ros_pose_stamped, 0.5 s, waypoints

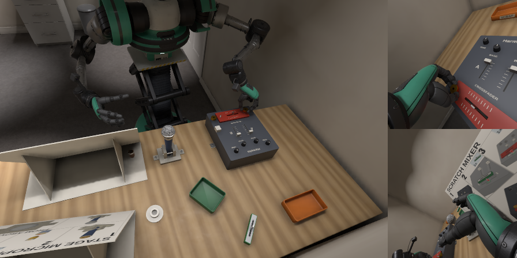R 393 -299 212, 45 88 16, 89 -46 0, 96, tips 15 -12 123, 21 106 124, 4 106 125, -13 107 122, -28 104 102. L 516 222 106, 2 -1 -100, -60 -80 0, 17, tips 15 -30 124, 24 -61 125, 6 -62 125, -10 -42 56, -22 -42 51. Base. Camera 983 -368 744, -54 36 -76, 48 88 8
right_pose: {position: {x: 0.3931, y: -0.2991, z: 0.2124}, orientation: {x: -0.552, y: -0.338, z: -0.652, w: 0.395}}
right_gripper: {position: 0.0960}
right_thumb: {thumb_x: 0.0149, thumb_y: -0.0120, thumb_z: 0.1231}
right_index: {index_x: 0.0211, index_y: 0.1056, index_z: 0.1242}
right_middle: {middle_x: 0.0039, middle_y: 0.1063, middle_z: 0.1253}
right_ring: {ring_x: -0.0126, ring_y: 0.1067, ring_z: 0.1216}
right_little: {little_x: -0.0281, little_y: 0.1044, little_z: 0.1022}
left_pose: {position: {x: 0.5164, y: 0.2219, z: 0.1056}, orientation: {x: 0.949, y: -0.314, z: 0.013, w: 0.003}}
left_gripper: {position: 0.0167}
left_thumb: {thumb_x: 0.0154, thumb_y: -0.0301, thumb_z: 0.1236}
left_index: {index_x: 0.0239, index_y: -0.0615, index_z: 0.1254}
left_middle: {middle_x: 0.0056, middle_y: -0.0623, middle_z: 0.1251}
left_ring: {ring_x: -0.0101, ring_y: -0.0420, ring_z: 0.0562}
left_little: {little_x: -0.0220, little_y: -0.0419, little_z: 0.0509}
base: {forward: 0.0000, left: 0.0000, turn_left: 0.000}

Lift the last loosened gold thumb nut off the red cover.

right_pose: {position: {x: 0.3931, y: -0.2990, z: 0.2126}, orientation: {x: -0.552, y: -0.338, z: -0.652, w: 0.395}}
left_pose: {position: {x: 0.5160, y: 0.2261, z: 0.1183}, orientation: {x: 0.933, y: -0.359, z: 0.006, w: 0.002}}
left_gripper: {position: 0.0018}
left_thumb: {thumb_x: 0.0162, thumb_y: -0.0451, thumb_z: 0.1190}
left_index: {index_x: 0.0228, index_y: -0.0537, index_z: 0.1226}
left_middle: {middle_x: 0.0061, middle_y: -0.0546, middle_z: 0.1222}
left_ring: {ring_x: -0.0105, ring_y: -0.0415, ring_z: 0.0568}
left_little: {little_x: -0.0216, little_y: -0.0419, little_z: 0.0508}
base: {forward: 0.0001, left: 0.0000, turn_left: 0.000}
